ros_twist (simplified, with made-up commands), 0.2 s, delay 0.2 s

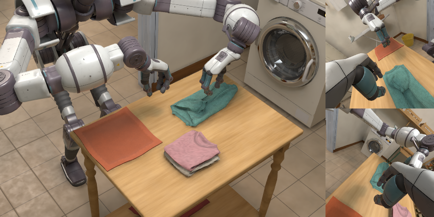R 584 69 957, 6 0 -100, -10 99 -1, 30, tips 22 33 154, 30 83 155, 6 84 155. L 676 279 945, 0 0 -100, -9 100 0, 30, tips 21 -33 153, 30 -83 155, 6 -83 154. Base. Camera 1721 -694 2073, -61 43 -66, 55 83 3

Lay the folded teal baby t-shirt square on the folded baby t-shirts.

right_twist: {linear: {x: -0.006, y: -0.003, z: 0.001}, angular: {x: -0.01, y: 0.03, z: -0.03}}
right_gripper: {position: 0.030}
right_thumb: {thumb_x: 0.000, thumb_y: 0.000, thumb_z: 0.000}
right_index: {index_x: 0.000, index_y: 0.000, index_z: 0.000}
right_middle: {middle_x: 0.000, middle_y: 0.000, middle_z: 0.000}
left_twist: {linear: {x: 0.000, y: 0.000, z: 0.000}, angular: {x: 0.00, y: 0.00, z: 0.00}}
left_gripper: {position: 0.030}
left_thumb: {thumb_x: 0.000, thumb_y: 0.000, thumb_z: 0.000}
left_index: {index_x: 0.000, index_y: 0.000, index_z: 0.000}
left_middle: {middle_x: 0.000, middle_y: 0.000, middle_z: 0.000}
cmd_vel: {linear: {x: 0.000, y: 0.000}, angular: {z: 0.00}}
